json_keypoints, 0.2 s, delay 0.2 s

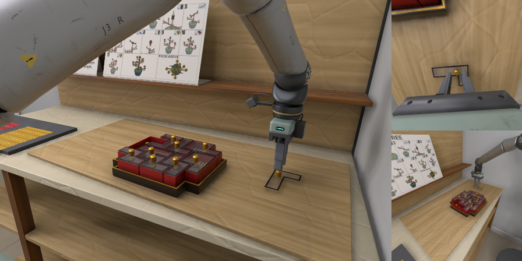R 619 -270 58, 0 0 -100, 100 -10 0, 24. Base. Camera -2 -312 346, 86 38 -33, 41 -91 1
{"arm": {"points": [619.2, -270.0, 177.7, 597.2, -268.1, 57.7, 641.4, -272.4, 57.7]}, "base": [0.0, 0.0, 0.000]}

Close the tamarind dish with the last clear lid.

{"arm": {"points": [619.4, -270.1, 156.6, 597.4, -268.1, 36.6, 641.6, -272.4, 36.6]}, "base": [0.0, 0.1, 0.000]}
